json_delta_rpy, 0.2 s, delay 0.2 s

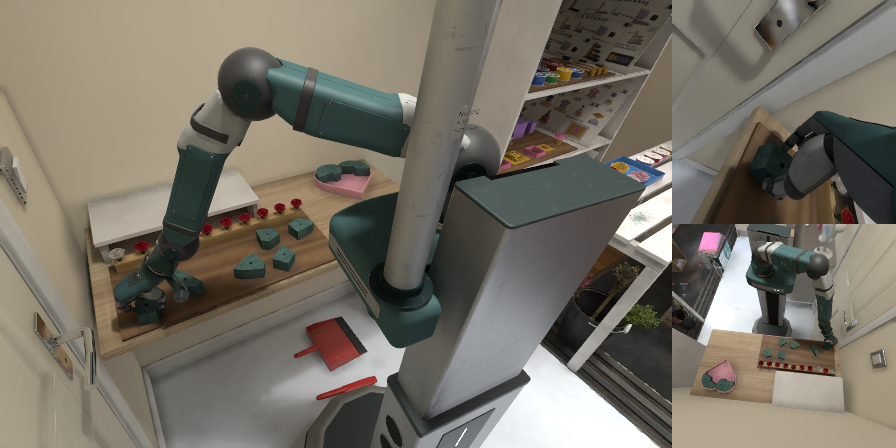R 328 557 45, 24 -3 -97, 14 99 0, 28, tips 15 16 124, 15 73 126, 6 43 70. Base. Camera -331 417 734, 70 -36 -61, -41 -91 6

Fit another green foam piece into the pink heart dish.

{"arm": {"position": {"x": 1.4, "y": -0.4, "z": -0.4}, "rotation": {"roll": 2.0, "pitch": 6.0, "yaw": -9.4}, "grip": 0.25}}
